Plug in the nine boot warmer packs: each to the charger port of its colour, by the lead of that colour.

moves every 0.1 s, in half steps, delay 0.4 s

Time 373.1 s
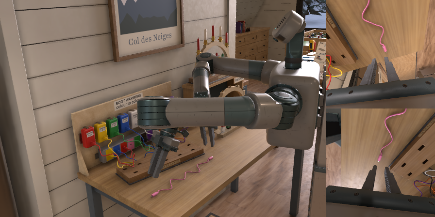C519 R544683615516596524417500555026e548597682 L477682545463588471562500422027e484592491

R500524500 L500524500e501506494
R498514500
hold
hold
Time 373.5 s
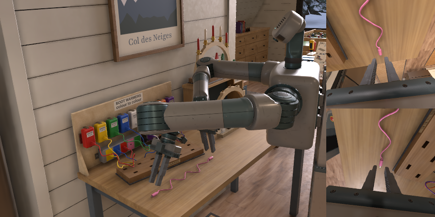C519 R545690615518596519426500567026e549602683 L478689542466587463573500432027e483597494

hold
hold
R499518504 L498518502
R497534504 L496534499
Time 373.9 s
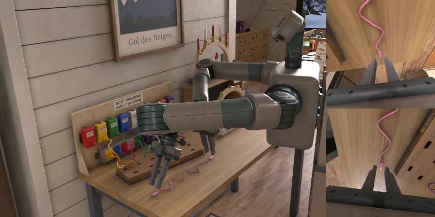C519 R544691614518596519426500567026e549604683 L478690542466587463574500433027e483598494

R497546504 L496546499
R498546502500500502500 L496546501
R498538502 L498540502
R500530502e490510484 L500530502
Re490502484 L500518502
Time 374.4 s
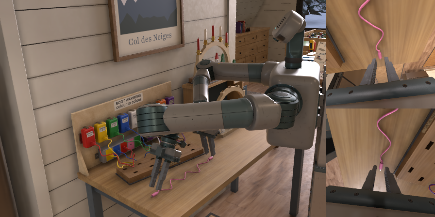C519 R544695614518596519426500567026e549606683 L478694542467587463574500433027e483600495

hold
hold
hold
R498504502498500500474 L500504502500500500474
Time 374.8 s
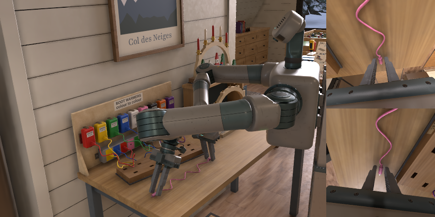C519 R544700614517597519426500567026e549609682 L477700542466587463574500433027e483604496

hold
hold
R499504504
hold
hold
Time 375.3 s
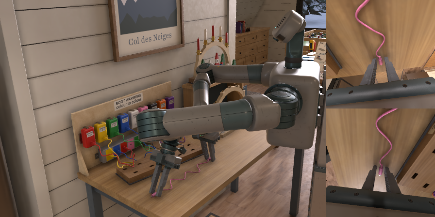C519 R544701614517597519426500567012e549609682 L477700542466587463574500433012e483604496

R499482504500494500500 L497480504500506500500
R497456506500488500500 L497456506500512500500
R495434509500476500500 L496432516500524500500
R494424513500468498500 L494422525498534500500
R486424524500458498500 L490420543498542500500
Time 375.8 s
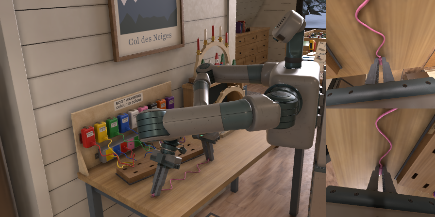C519 R544700614517597519426500567011e549609683 L478700542466587463574500432012e483603495

R479424535500454498500 L485422561498546500500e507436495
R471428548500452500500 L482424582500548500500e505436505
R466430556500454500500 L480426598500550500500e505438519
R461432563500454500500 L478428610500550500500
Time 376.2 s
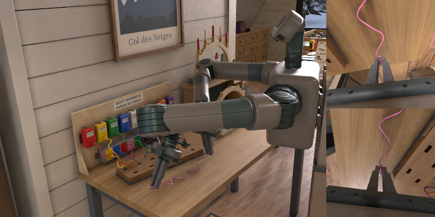C519 R543689616514597521417500556011e550600684 L477688544461587469563500422012e483595493

R454436566502452500500e531438525 L476430616500550500500
R452438568502452500500e535442527 L475434622500548500500
R448442567502452500500e535452527 L476436626500550500500
R446444567500452500500e537458527 L478440628500550500500
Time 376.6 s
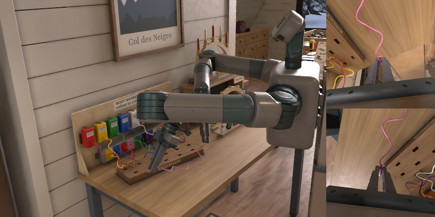C519 R539676623508597524405500531011e555589690 L474675558454587481538500407012e484584499

R442450569500452500500e535466525 L480444630502550500500
R440454568500452500500e533470523 L479450632502550500500
R436458566500452500500e530474518 L481454635502550500500
R431464563500452500500 L481460635500548500500
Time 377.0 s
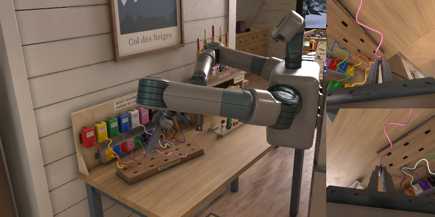C519 R530665634501597526400500503011e563582697 L470663578450587495509499400012e485577508

R427470562500452500500 L483468633500548500500
R423476560502452502500 L484480627502550500500
R419480559502452502500 L486492615502550500500
R415488557502452502500 L487508595502550500500
